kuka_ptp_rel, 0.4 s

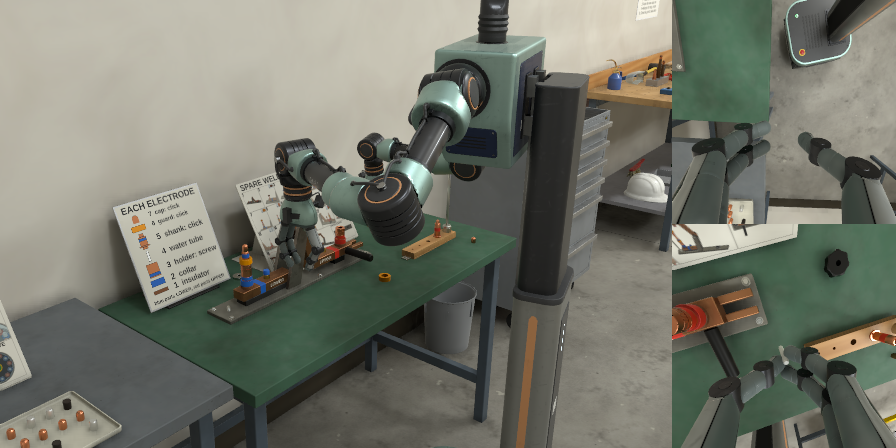R joints 14 18 81 9 -99 114, 473 -388 147, -7 -13 -99, -46 -87 15, 0, tips 0 -7 145, 12 8 147, -12 3 146. L joints -12 65 129 64 -96 21, 344 364 314, -1 -2 -100, -97 25 1, 29, tips 0 24 145, 12 -22 146, -12 -22 146. Torso joints 881. Base. Camera -341 1586 940, 41 -84 -36, -90 -44 -1

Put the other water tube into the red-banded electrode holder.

R: PTP_REL {A1 8.58, A2 -9.37, A3 -5.11, A4 -10.06, A5 1.27, A6 -28.77}
R: GRIP(0.2)
L: PTP_REL {A1 -0.03, A2 0.05, A3 0.03, A4 0.02, A5 0.05, A6 0.04}
L: GRIP(29.2)
